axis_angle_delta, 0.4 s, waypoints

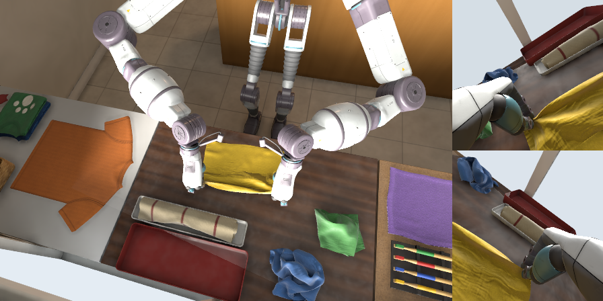R 788 -136 814, -10 -1 -100, 99 9 -10, 0, tips 21 49 154, 31 63 155, 6 60 154. L 760 153 813, -9 -1 -100, -99 -10 9, 0, tips 20 -46 154, 30 -63 155, 4 -60 154. Base. Camera 1101 118 1812, -42 -17 -89, -26 96 -7

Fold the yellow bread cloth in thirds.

right position: -1.2 0.0 4.2; rotation: 0.11 -0.98 -0.15 3.3; thumb: 0.4 3.3 -1.4; index: -0.2 -2.1 -1.0; middle: 0.1 -0.9 -0.5
left position: -0.8 0.0 4.2; rotation: 0.14 -0.97 -0.18 3.3; thumb: 0.5 -3.3 -1.4; index: -0.2 2.1 -0.9; middle: 0.2 0.9 -0.5
base: 0.0 0.0 0.0
